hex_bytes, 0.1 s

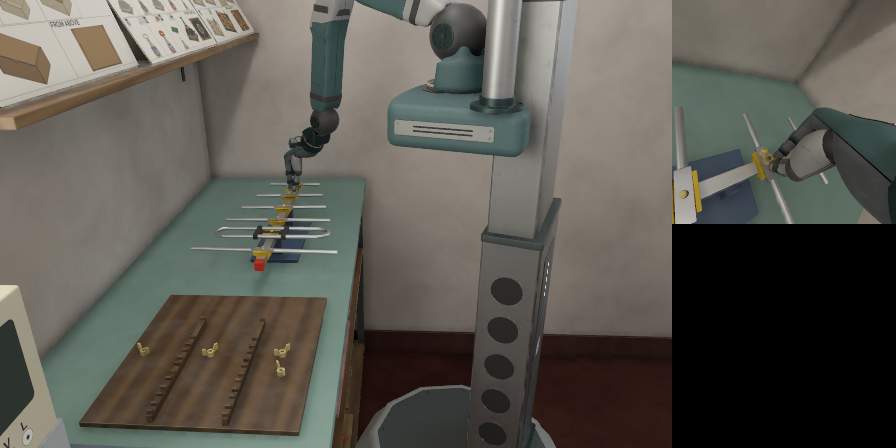R -142 514 1521, -15 99 -9, -53 0 85, 0, tips 15 35 125, 17 52 126, 7 45 65. Base. Camera 623, -1 39 92, 100 3 0

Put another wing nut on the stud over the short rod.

800800800800800800D277FF7648027F38CB7F38007F3832800800800
